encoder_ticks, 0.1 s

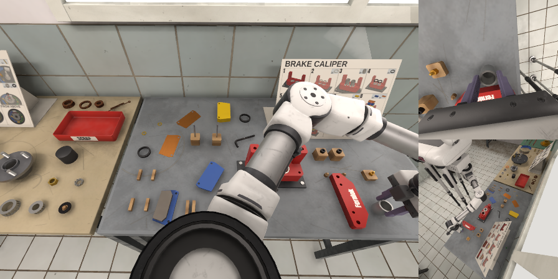R joints 31 96 101 87 83 79 -23, 404 -545 43, 0 0 -100, -100 7 0, 37. Torso joints 669. Base. Head -3 52. Camera 245 -4 603, 62 -3 -79, -5 -100 0
2398,3144,3203,3039,2993,2949,1790,37,669,0,0,2048,2015,2639

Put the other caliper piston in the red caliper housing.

2379,3167,3184,3066,2976,2965,1783,28,669,0,0,2048,2015,2639
